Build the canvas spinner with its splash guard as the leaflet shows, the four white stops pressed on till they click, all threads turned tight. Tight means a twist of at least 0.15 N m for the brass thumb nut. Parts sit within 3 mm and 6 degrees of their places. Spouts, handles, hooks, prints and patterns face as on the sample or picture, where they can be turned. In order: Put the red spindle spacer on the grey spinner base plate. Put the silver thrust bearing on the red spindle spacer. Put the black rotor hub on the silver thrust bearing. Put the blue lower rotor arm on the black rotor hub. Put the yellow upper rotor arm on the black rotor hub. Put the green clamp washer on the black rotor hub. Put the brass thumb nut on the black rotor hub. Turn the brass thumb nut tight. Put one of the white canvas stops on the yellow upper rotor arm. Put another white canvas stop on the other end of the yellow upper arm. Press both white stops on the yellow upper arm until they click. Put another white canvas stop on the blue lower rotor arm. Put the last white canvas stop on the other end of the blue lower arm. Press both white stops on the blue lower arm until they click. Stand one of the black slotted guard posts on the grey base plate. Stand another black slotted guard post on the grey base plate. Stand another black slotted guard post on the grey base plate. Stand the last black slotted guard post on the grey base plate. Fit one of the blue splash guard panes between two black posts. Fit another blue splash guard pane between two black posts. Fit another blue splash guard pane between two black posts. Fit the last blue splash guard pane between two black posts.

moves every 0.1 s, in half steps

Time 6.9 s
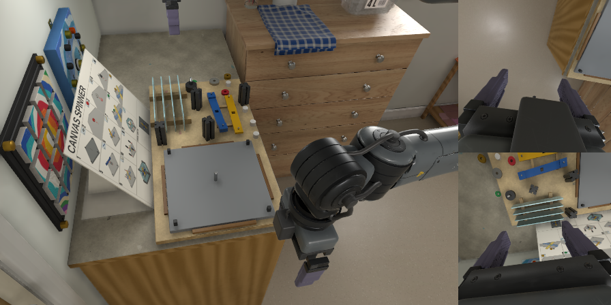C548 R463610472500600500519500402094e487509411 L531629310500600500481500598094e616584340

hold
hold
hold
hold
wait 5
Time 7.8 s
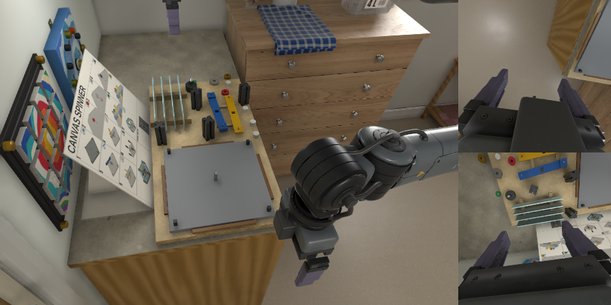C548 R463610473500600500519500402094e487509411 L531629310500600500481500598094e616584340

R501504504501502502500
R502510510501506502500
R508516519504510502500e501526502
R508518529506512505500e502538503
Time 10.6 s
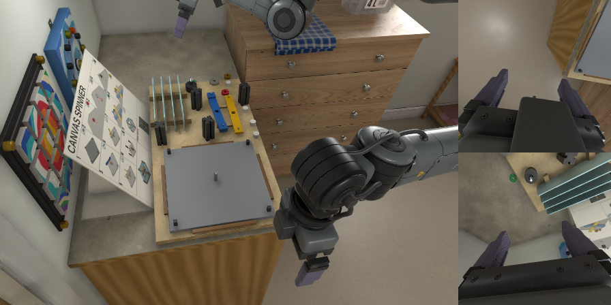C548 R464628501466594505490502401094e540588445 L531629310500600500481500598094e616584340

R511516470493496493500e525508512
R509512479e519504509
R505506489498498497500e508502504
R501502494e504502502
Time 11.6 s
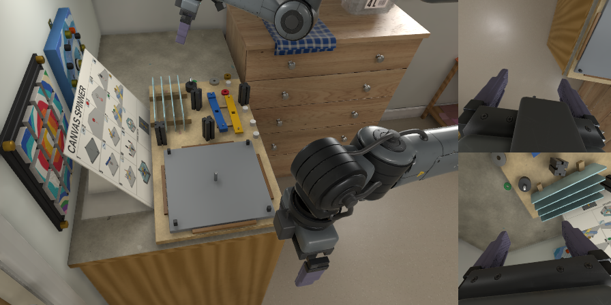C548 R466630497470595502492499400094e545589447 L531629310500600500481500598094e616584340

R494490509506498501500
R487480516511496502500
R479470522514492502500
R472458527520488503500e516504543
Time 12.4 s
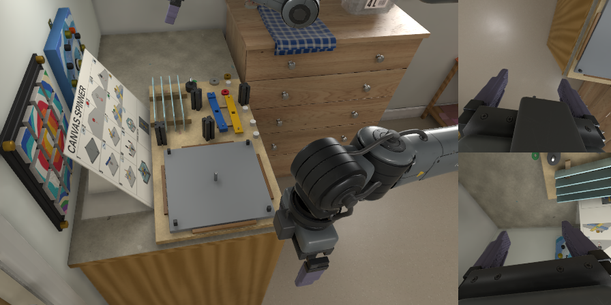C548 R454612504464590524511530405094e550589466 L531629310500600500481500598094e616584340

R468456486535464497500e523486577
R478470479537454491500e522480580
R489484474541448486500e523472584
R500498468541446481500e521464585
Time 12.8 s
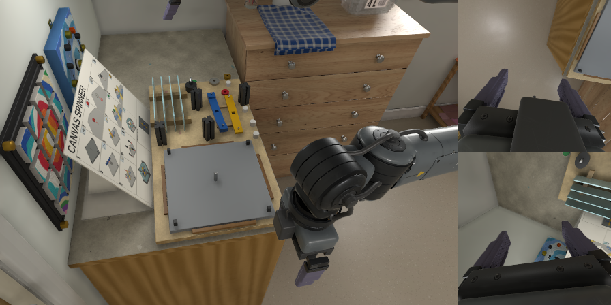C548 R451607499460584537545553428094e555584485 L531629310500600500481500598094e616584340

R512512462540444477500e520458584
R527528459539444472500e517452583
R544542462538444471500
R563552468537444466500
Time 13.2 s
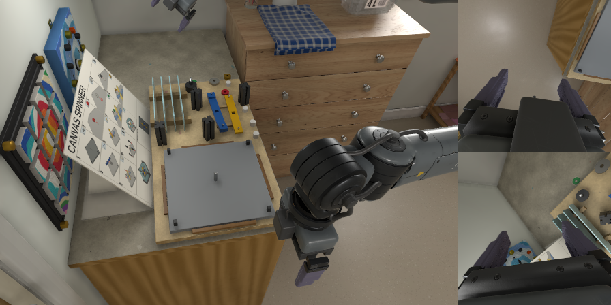C548 R458614490460580545579555473094e558572505 L531629310500600500481500598094e616584340

R578558475535446463500
R588560487532450463500
R599560498530454462500
R605554509528458463500e508438546
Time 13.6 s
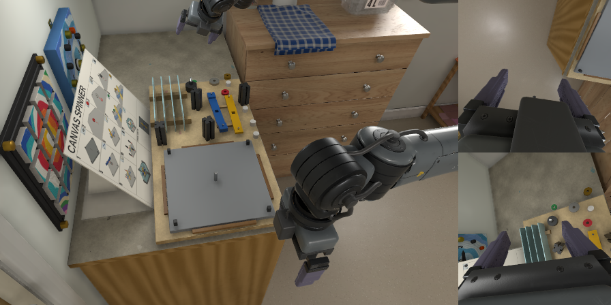C548 R479627488464578551593531517094e557557520 L531629310500600500481500598094e616584340

R606546518523462464500e506442540
R602538526520468466500e500448532
R593530528518472470500
R581520528518476473500
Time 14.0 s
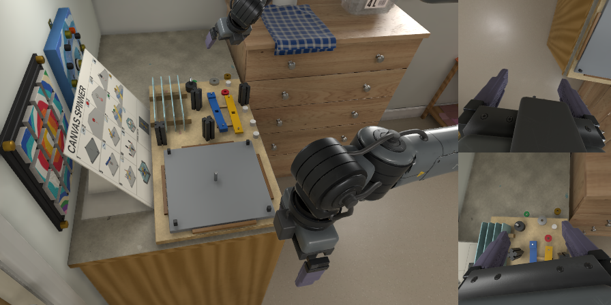C548 R500635495470577556590504543094e556544528 L531629310500600500481500598094e616584340

R568512528513482476500
R554508521509488481500
R536506513506492488500
R516502508504496495500
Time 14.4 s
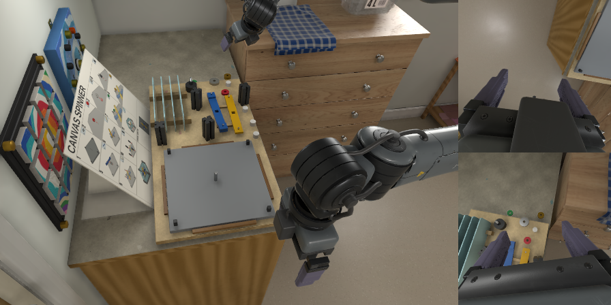C548 R511636499474577559585490551094e555538531 L531629310500600500481500598094e616584340

hold
hold
hold
B503499500
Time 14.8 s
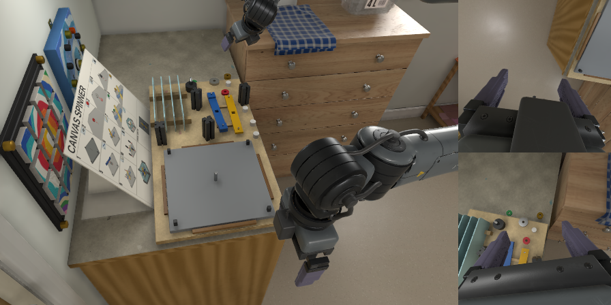C548 R511636499474577559585490551094e555537531 L531629310500600500481500598094e616584340

B513497500
B527495500
B537494500
B537494499
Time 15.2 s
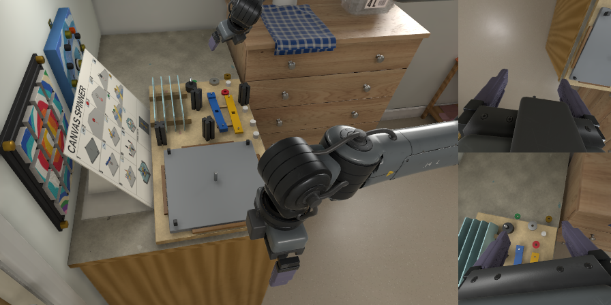C548 R498636499474577559585490551094e544537531 L519629310500600500481500598094e606584340

B526496499
hold
hold
hold
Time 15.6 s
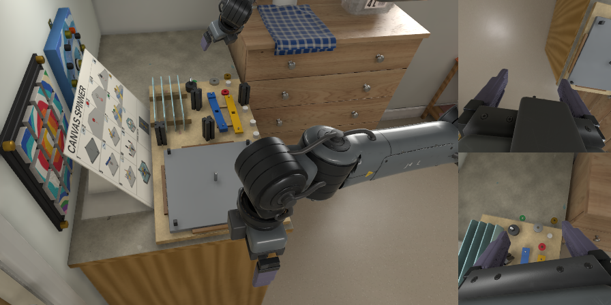C548 R494636499475577559586490551094e538538530 L514629310500600500481500598094e599584339

hold
hold
hold
hold
hold
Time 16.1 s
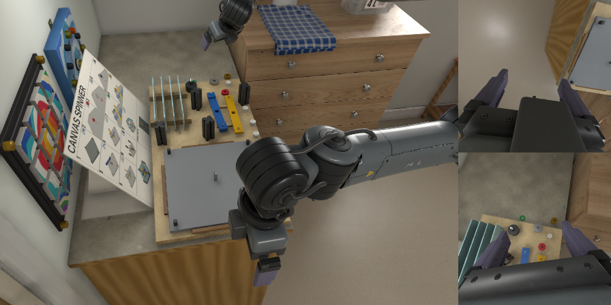C548 R494636499474577559586490551094e538538530 L514629310500600500481500598094e599584339

hold
R499500498
R492506496497498502500
R484514487490496507500
R475522481483494510500
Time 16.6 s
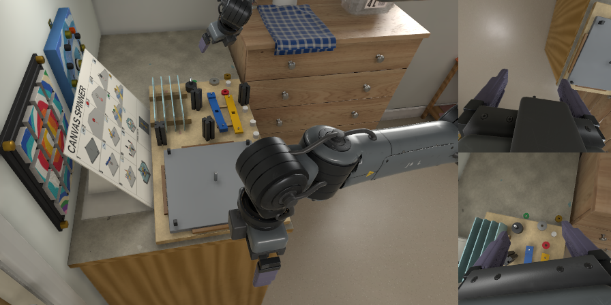C548 R492638497470579554585495553094e536537530 L514629310500600500481500598094e599584339

R470532475474494511500e478486503
R474538470467496509500e473482504
R482540471463498504500e469476505
R497540478459502497500e471472504
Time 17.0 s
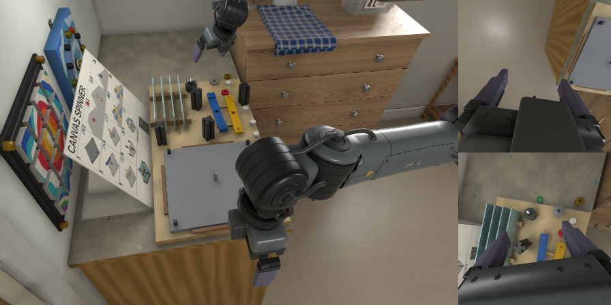C548 R487646491465587536583511554094e530534531 L514629310500600500481500598094e599584339

R511538488459508490500e472466505
R524532500463516482500e473464507
R536522509467522477500e477464506
R543514519472524474500e486468505
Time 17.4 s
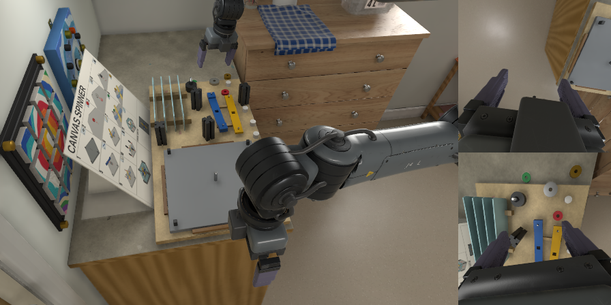C548 R493653491481598510591514538094e525527532 L514629310500600500481500598094e599584339

R545506522476526473500e491470504
R541500520483526475500e491472504
R533498519489520481500
R521498512494514487500
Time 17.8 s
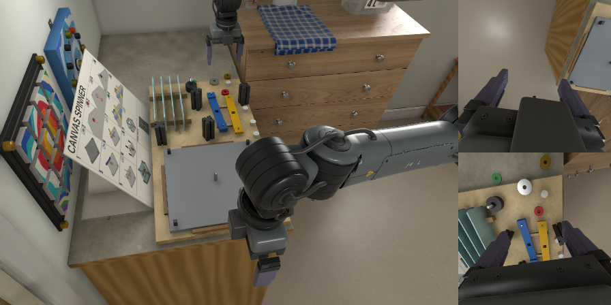C548 R501653496498600501598502521094e523521533 L514629310500600500481500598094e599584339

R511498505
hold
R500500500499500498500
hold
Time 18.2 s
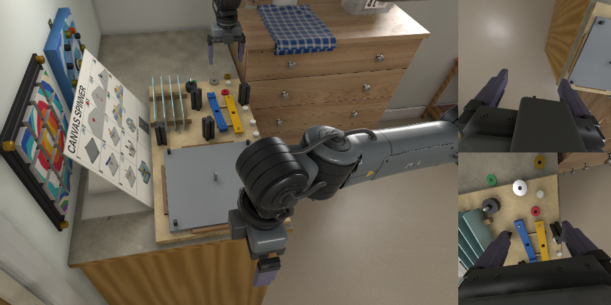C548 R502653496500600500598500519094e523520533 L514629310500600500481500598094e599584339

hold
hold
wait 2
R502512499500500500492 L498504501497512502494
R502530499500500500467 L495508503495524503486
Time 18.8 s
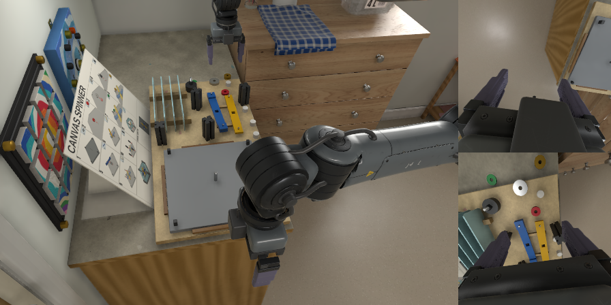C548 R501654496500600500598500519094e523521533 L514629310499600499484501599094e600584339

R503554500 L495512503493530505500
R501572502501500502460 L493512505492532506481
R503576500501498502460 L495512503492534506500
R503568500500500500464 L493512505493536505492
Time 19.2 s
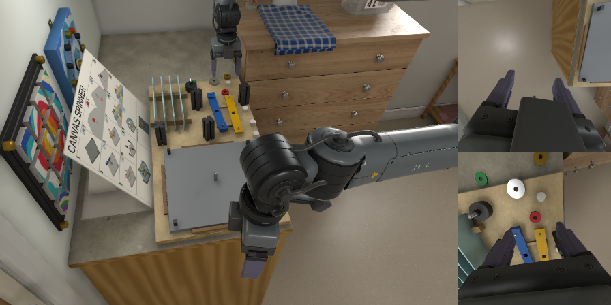C548 R502668496500600500598500520067e522533529 L513632311495600494509507599071e603583336

R501560502 L493514507493536505500
R500554500 L492512506492534506492
R502544499 L493512505492534506500
R500532500 L493512505492534506491
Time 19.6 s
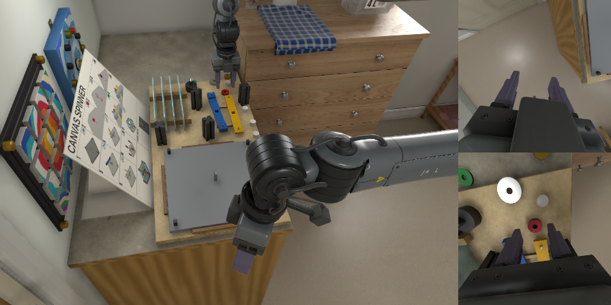C548 R502680496500600500598500519046e522543525 L511635312489599490535513593055e607581331

R500516503 L493514507492534506500
L493512505492534506492
L492512506495534506500
L493512507495534506492
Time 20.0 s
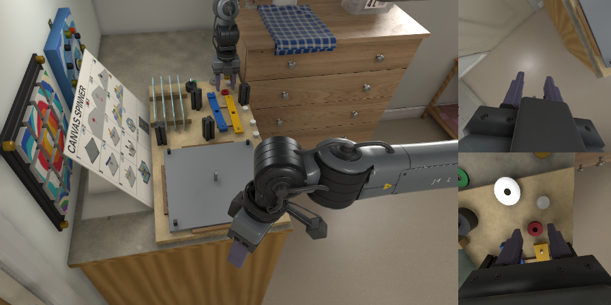C548 R502683496500600500598500519046e522545524 L510637313483598488554520582038e610579325

L493512507492534506500
L495510503492536506492
L495510503492536506500
L495512506493534505492
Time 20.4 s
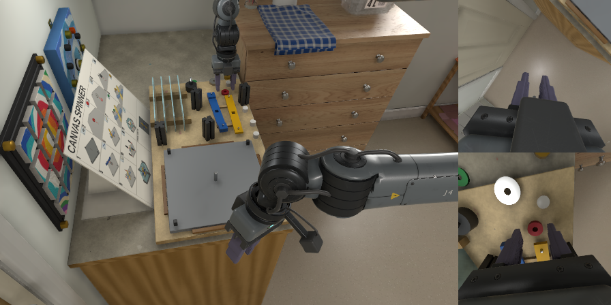C548 R502682496500600500598500519046e522545524 L508640315475596488575527560022e612576314

L492510503492534506500
R500500500 L493510507492534506494
L495508503492534506500
L496510505495534506493e499486464
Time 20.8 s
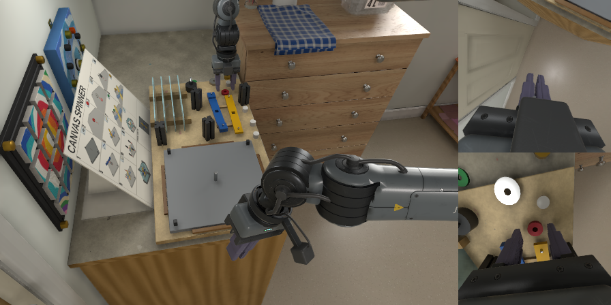C548 R502683496500600500598500519046e522545524 L507642316468594490587534536007e611572301

L496512505493532505500e496488471
L496518505495526503500e491490470
L492532506497514502500e484496477
L494544509e483506493
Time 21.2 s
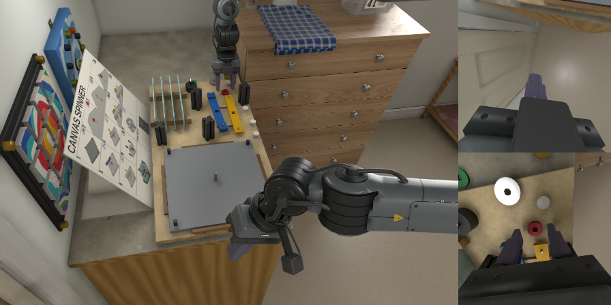C548 R502683496500600500598500519046e522545524 L506647317464593492591537518000e609571295

L496542508e486510500
L500532503e492508503
L500516500
hold
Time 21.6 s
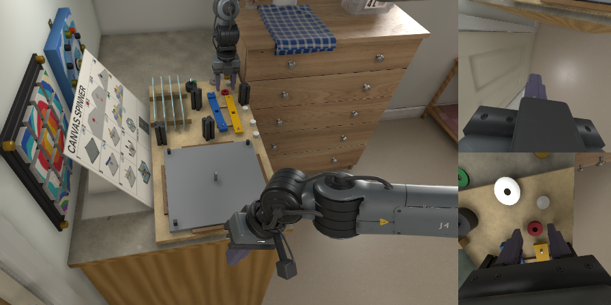C548 R502683496500600500598500519046e522545524 L505654318464593492591537518000e607572296

hold
hold
R502510499 L500500500500502500500
R502520499
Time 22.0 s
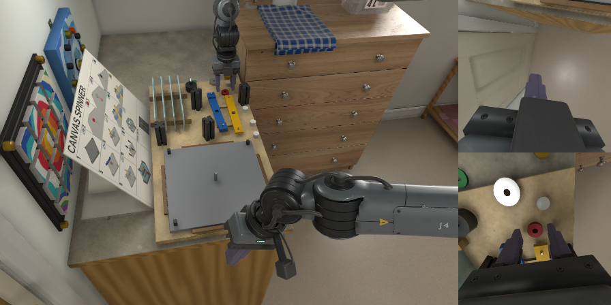C548 R502684496500600500598500519046e522545524 L505654318463593493591537517000e606572295

R502524496 L500500497500500500500
R500522500 L500500500
R500514500
hold
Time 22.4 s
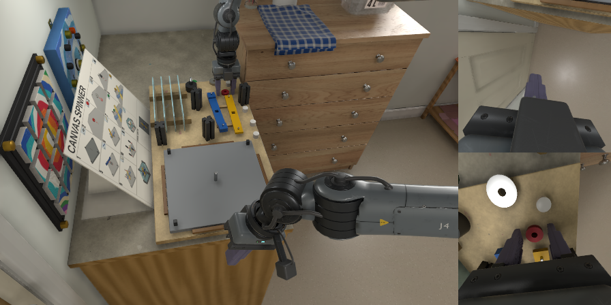C548 R502688496500600500598500519046e522549521 L505654318463593493591537518000e607572295

hold
R498498501502500499460
R498500501502500499460
R499500498500500500460
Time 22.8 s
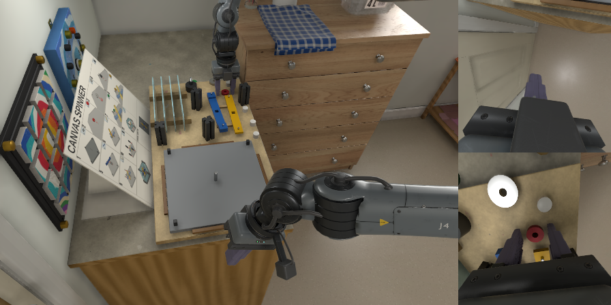C548 R502688496500600500598500519046e522549521 L505654318463593493591537518000e607572295

hold
R501500502500500500460
R501500502500500500471
hold
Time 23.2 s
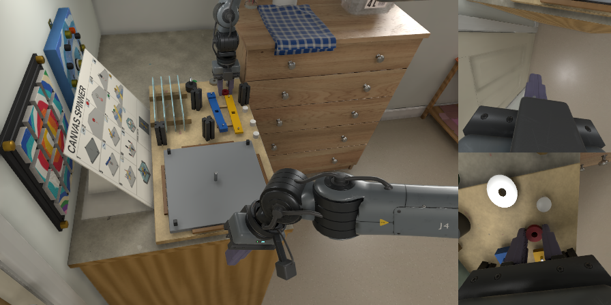C548 R502688496500600500598500519028e522549521 L505654318463593493591537518000e607572295

R500500500
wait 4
R500486500
R499470498
R499452496
